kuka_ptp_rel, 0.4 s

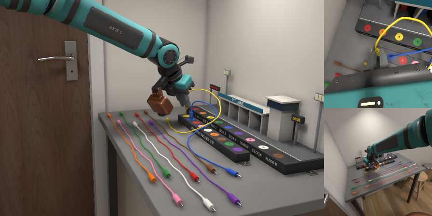R joints -19 1 112 13 33 159, 722 259 77, 49 30 -82, 52 -86 0, 10. Camera 292 -757 342, 31 92 -25, 95 -32 1

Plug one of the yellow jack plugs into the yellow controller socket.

PTP_REL {A1 0.09, A2 0.82, A3 1.55, A4 1.05, A5 -2.26, A6 -1.25}
GRIP(0.4)
